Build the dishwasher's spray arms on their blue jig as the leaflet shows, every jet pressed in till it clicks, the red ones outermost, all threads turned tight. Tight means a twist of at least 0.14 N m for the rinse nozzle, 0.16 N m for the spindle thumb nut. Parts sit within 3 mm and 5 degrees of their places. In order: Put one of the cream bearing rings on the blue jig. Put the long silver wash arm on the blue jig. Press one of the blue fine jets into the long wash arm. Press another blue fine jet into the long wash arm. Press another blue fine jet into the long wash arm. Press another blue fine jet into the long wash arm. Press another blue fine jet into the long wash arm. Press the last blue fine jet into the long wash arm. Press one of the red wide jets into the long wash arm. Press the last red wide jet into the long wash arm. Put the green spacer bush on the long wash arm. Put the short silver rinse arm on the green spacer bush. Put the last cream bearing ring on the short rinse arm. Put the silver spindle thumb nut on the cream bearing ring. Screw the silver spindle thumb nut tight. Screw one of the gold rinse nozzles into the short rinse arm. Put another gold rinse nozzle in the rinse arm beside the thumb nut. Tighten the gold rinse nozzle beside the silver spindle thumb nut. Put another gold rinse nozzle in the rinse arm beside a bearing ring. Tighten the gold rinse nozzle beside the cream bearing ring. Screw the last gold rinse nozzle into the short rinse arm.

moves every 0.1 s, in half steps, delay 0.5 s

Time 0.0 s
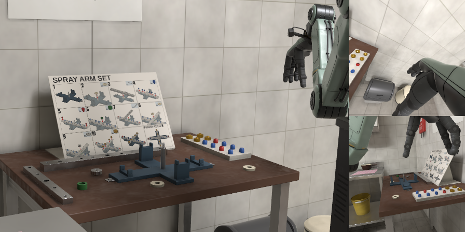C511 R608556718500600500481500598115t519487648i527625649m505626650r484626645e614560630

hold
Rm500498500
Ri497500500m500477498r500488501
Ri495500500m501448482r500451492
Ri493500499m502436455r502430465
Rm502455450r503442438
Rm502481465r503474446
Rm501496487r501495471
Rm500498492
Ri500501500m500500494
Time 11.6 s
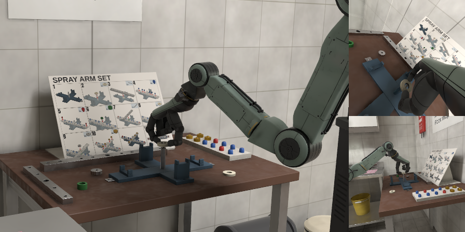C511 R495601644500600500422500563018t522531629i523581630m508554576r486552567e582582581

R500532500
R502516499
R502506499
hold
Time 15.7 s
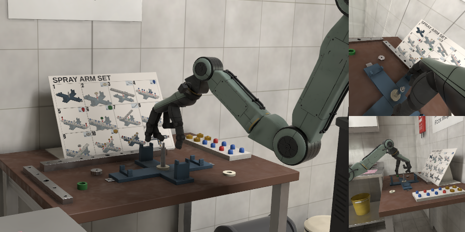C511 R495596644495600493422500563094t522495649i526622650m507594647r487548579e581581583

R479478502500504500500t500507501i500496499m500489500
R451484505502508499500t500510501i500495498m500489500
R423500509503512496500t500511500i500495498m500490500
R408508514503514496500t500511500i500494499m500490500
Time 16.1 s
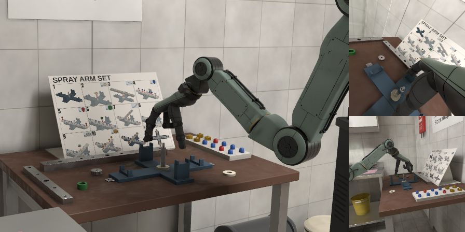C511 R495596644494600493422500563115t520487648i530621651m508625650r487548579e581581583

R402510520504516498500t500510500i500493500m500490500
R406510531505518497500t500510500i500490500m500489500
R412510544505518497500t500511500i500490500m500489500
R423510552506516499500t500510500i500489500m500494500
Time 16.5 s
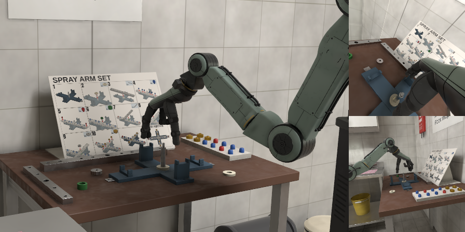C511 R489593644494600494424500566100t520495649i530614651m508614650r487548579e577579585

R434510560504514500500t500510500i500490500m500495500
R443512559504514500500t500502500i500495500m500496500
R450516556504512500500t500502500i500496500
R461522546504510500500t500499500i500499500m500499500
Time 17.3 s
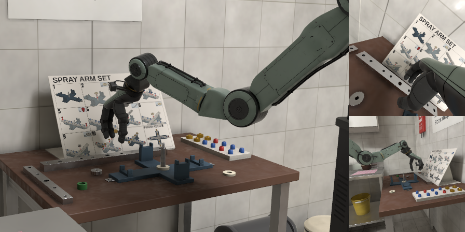C511 R454598662500600498442501581054t520519649i530593650m508592650r487548579e547558597

R500500500
hold
hold
hold
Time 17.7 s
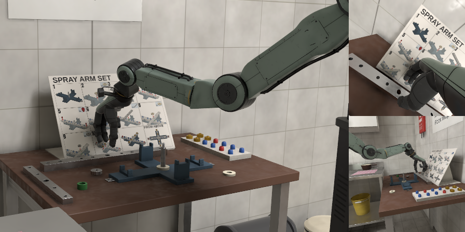C511 R448603668500600499445501584050t520521649i530590650m508590650r487548579e542551601

R504514498506500503500
R504530495514500509500
R503542494516500510500
R503542494514500509500
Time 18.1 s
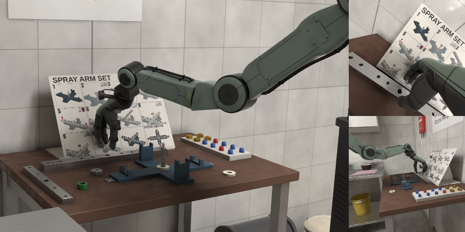C511 R448604668500600500445500584050t520521649i530590650m508591650r487548580e542551600

R504534495508500507500
R506522495504500503500
R508508489
R511502483
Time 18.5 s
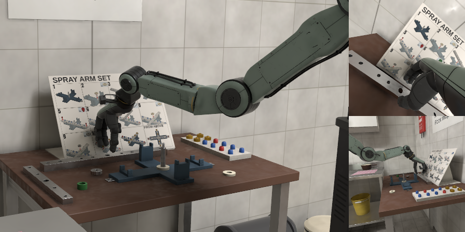C511 R449608668497600505446494584050t520521649i530590650m508591650r487548580e545555598

R513502482
R511502483
R508502489i501499500
Ri501498500m500498500
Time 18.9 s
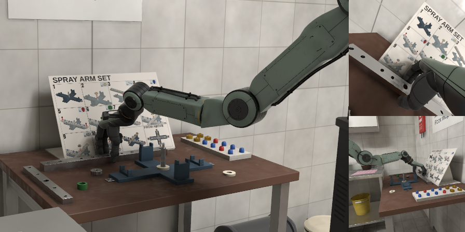C511 R449615667492599512446486583050t520521649i530590650m508591650r487548580e548560595

hold
hold
hold
R498500501496502497500i499499500
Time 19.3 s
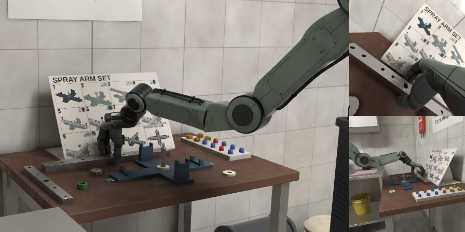C511 R452615663492599512446486583051t520521649i530592650m508592650r487548580e551563592

R496500505491502496500
R495498507487500493500
R496500509485500490500
R497506508489500492500m500501500
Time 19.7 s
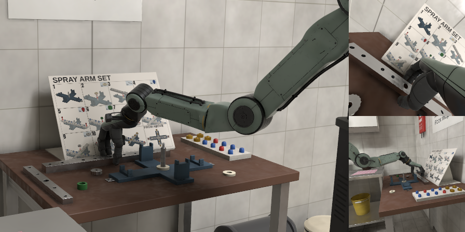C511 R452615663492599512446486583050t520521649i531591650m508591650r487548580e551564592

R498512505494500497500i500501500
hold
R500500500
R501500497500500500500
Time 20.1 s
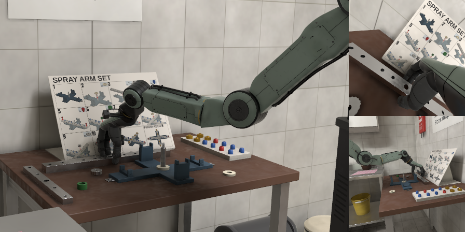C511 R451615664497600505446494584050t520521649i530590650m508590650r487548580e548560594

hold
R500500500t500502500i500498500m500498500
Rt500505500i500495500m500495500
Rt500505500i500495500m500495500
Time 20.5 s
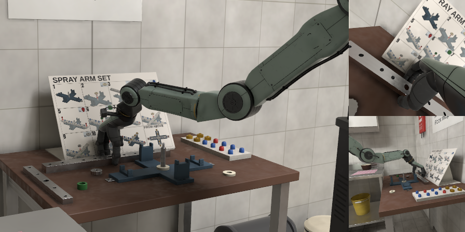C511 R451617664500600500446500584050t520521649i530591650m508591650r487548580e545556597

Rt500505500i500495500m500495500
Rt500505500i500495500m500495500
Rt500505500i500494500m500498500
Rt500501500i500499500
Rt500512497i499494498m500494498r500500498
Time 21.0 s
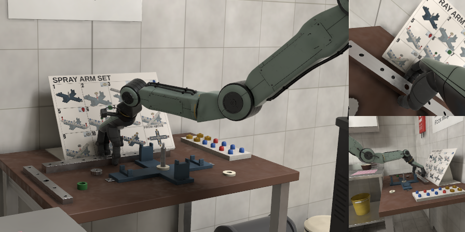C511 R451617664500600500446500584047t520523649i530589650m508589650r487548580e545556597

Rt502524493i499488497m500488496r500500496
Rt503533489i498483495m499484494
Rm499484494r500500496
Ri498482495m499483494r500500497
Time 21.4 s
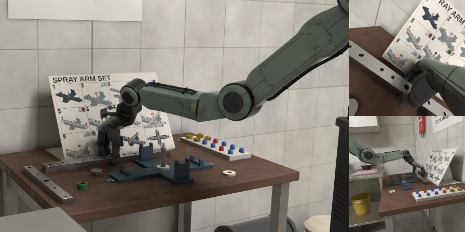C511 R451617664500600500446500584037t520528649i531584651m508584650r487548580e545556597

Rr500500497
Rr500500497
hold
R500496500r500501497
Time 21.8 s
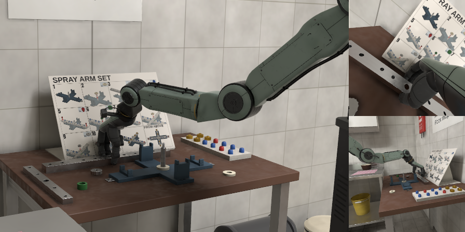C511 R451617664500600500446500584034t520530648i531583650m508584650r487548576e545556597

R500478500
R498454501r499501497
R498428501
R502410499t503532489r500501498
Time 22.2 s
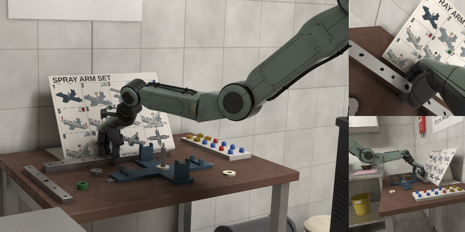C511 R451617664500600500446500584034t520530648i531583650m508583650r487548572e545556597

R505404497
R514408493r500502499
R536430483
R559452471
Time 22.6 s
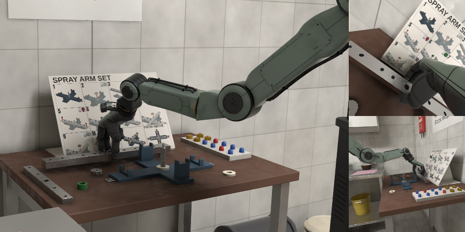C511 R451611664500600500446500584034t520530649i531583650m508583650r486550569e545556597

R577472462
R589486458
R596498454
R599500452
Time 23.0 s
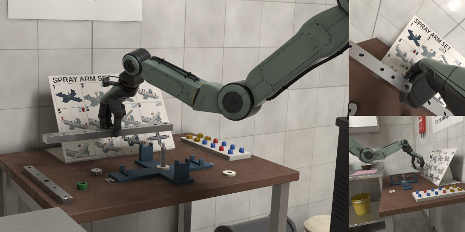C511 R453592663499600501446499584034t520530649i531583650m508583650r486551567e545556597

R597498453
R594498455
R573504464498498496500
R545514478
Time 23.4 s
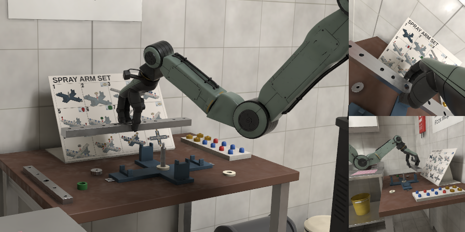C511 R470587655499600501446499584034t520530649i531583650m508583650r486552567e555566592

R520516492
hold
hold
hold
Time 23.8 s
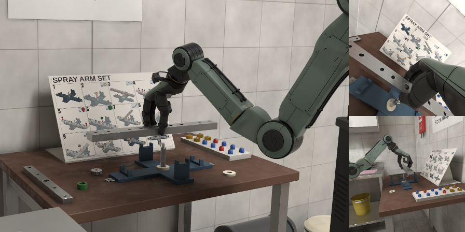C511 R491587645499600501446499584034t520530649i531583650m508583650r486552567e570577584

hold
R503514501
R501532502
R501538502
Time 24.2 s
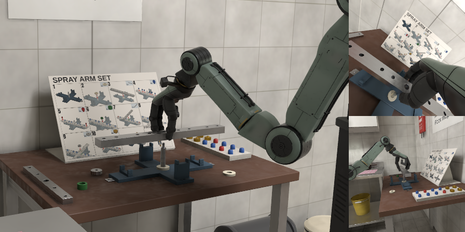C511 R494590643500600500445500584034t520530649i531583650m508583650r486552567e576580581

R500532500
R502526499
R502518499
R502508499
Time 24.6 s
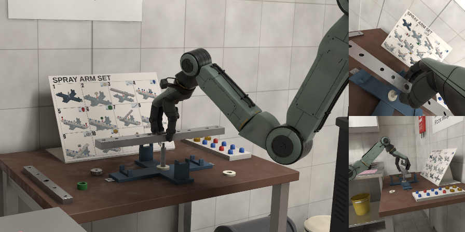C511 R495592643500600500445500584034t520530649i531583650m508583650r486552567e576580581

hold
hold
hold
hold
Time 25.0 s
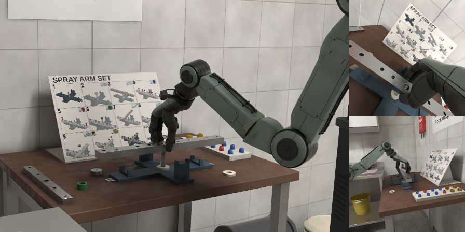C511 R495599643500600500445500584034t520530649i531583650m508583650r486552567e579581579

hold
hold
R502496499
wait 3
R500500500
R500514500
R500528500
R500534500
R500530500
